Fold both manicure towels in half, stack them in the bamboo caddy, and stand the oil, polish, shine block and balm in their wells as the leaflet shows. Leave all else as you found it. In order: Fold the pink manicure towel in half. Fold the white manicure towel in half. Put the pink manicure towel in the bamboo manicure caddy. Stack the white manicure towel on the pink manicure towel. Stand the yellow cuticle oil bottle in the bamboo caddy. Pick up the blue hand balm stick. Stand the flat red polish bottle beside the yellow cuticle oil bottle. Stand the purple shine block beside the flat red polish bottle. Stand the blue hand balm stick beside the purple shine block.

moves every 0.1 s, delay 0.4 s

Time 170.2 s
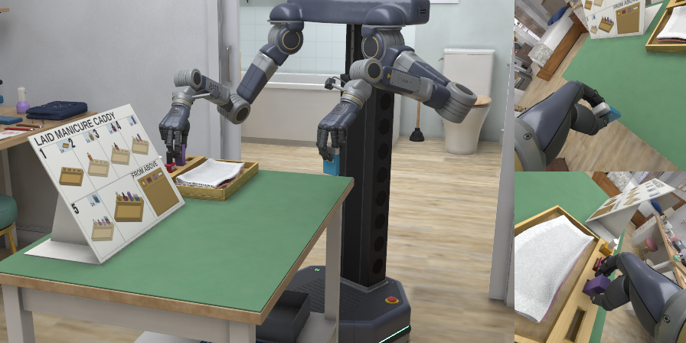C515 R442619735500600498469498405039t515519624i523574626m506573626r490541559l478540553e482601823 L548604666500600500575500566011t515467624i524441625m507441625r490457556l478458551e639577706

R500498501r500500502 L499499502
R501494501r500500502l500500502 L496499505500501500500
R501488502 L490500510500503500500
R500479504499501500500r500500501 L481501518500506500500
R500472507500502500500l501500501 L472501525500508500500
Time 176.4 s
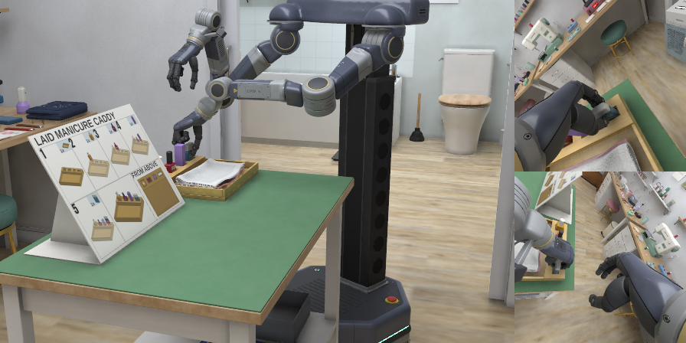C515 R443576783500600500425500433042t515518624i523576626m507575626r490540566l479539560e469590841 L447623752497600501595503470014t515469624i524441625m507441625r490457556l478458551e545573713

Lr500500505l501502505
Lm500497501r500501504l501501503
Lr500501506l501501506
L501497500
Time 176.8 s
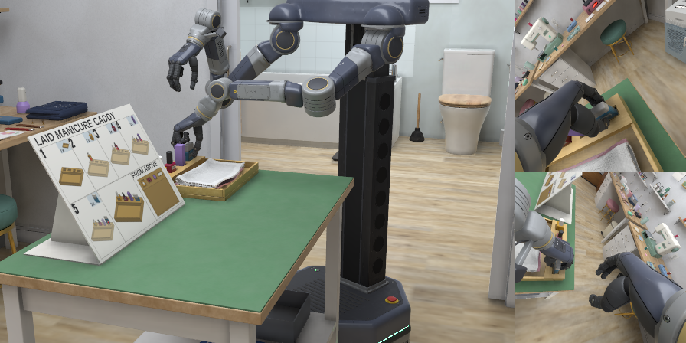C515 R443576783500600500425500433042t515518624i523576626m507575626r490540566l479539560e469590841 L447623752497600501595503470027t515475624i524433625m507433625r490458557l478459552e545573713

L501493500r500501504l500501504
Rt500494500i501506500m500507500 L502486500r500500502e499492496
Rt500491500i501509500m500509500 L504477498r500500502e500488493
L508471493500499500500t500507500i500493500m499493500r500500501e503488490
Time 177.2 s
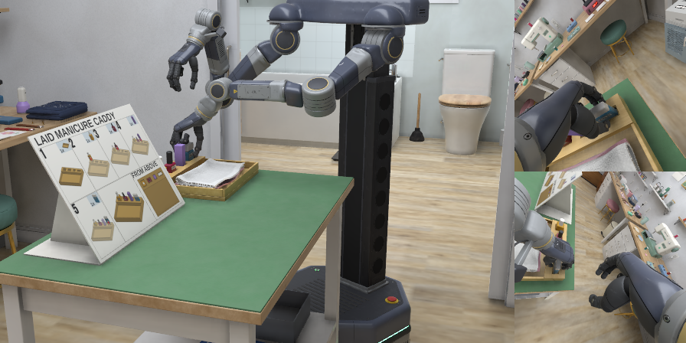C515 R443576783500600500425500433042t515518624i523576626m507575626r490540566l479539560e469590841 L447623752497600501596503470031t515476624i524430625m507430626r490459563l479461558e545573713

Rt500496500 L514471485500498500500t500514500i500486500m499486500e511490484
L522474477500496500500m500487500
L530480468500495499500
L535484463500494499500
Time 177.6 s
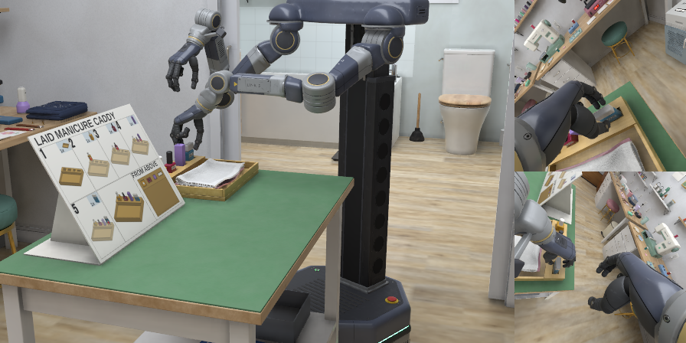C515 R443576783500600500425500433058t515510624i524583626m507583626r490540566l479539560e469590841 L448614751497600501596503471035t515478624i524428625m507428626r490460566l478461560e546569710

L537487461500494499500e536500476
L538488460500494499500e537498478
L538488460500494499500e538499481
L537488460500494499500e538500485
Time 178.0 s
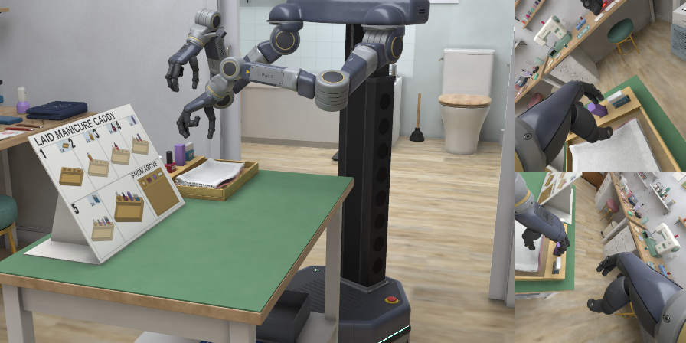C515 R443576783500600500425500433060t515509624i524584626m507584626r490540566l479539560e469590841 L460605738497600501598503478059t515490624i524416625m506416626r490460566l478461560e557568699

L537488460500493499500e538498487
L537488460500493499500
L537488460499494499500
L536488462500494499500
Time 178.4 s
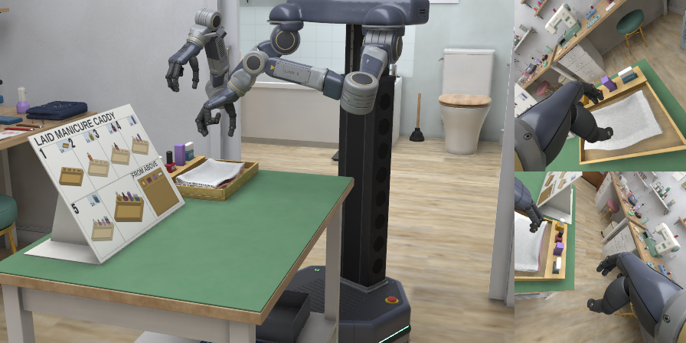C515 R443576783500600500425500433060t515509624i524584626m507584626r490540566l479539560e469590841 L476600720498600500599502487060t515491624i524416625m507416626r490460566l478461560e574568690

L532489466500495499500
L526491473500496499500e523496498
L518494481500497499500e515495498
L510497490500498499500
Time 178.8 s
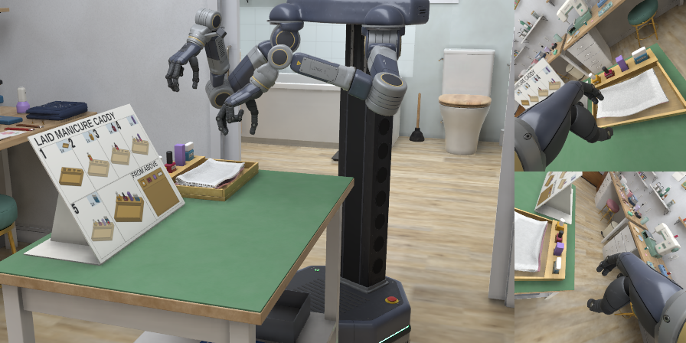C515 R443576783500600500425500433060t515509624i524584626m507584626r490540566l479539560e469590841 L492595702499600500600501498060t515491624i524416625m507416626r490460566l478461560e591568687

L504499496
hold
L501499501
L501499501
